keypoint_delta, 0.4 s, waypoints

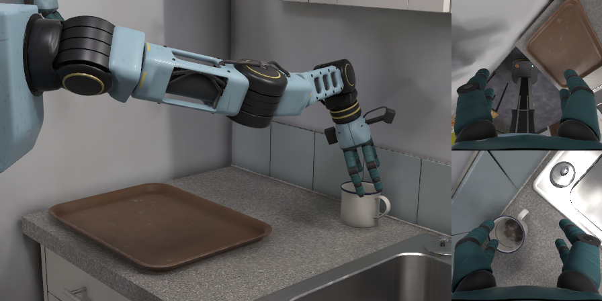R 295 445 1452, 37 93 8, -14 14 -98, 100, tips 19 -58 131, 19 58 131, -19 58 131, -19 -58 131. L -379 200 1498, 0 100 0, 100 0 -8, 112, tips 19 66 131, 19 -66 131, -19 -66 131, -19 66 131. Camera 568, 0 26 97, 100 -1 0

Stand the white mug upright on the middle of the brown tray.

R472513542529471520563477503t500496500i500504500m500504500r500496500 L500500500500500500500500500
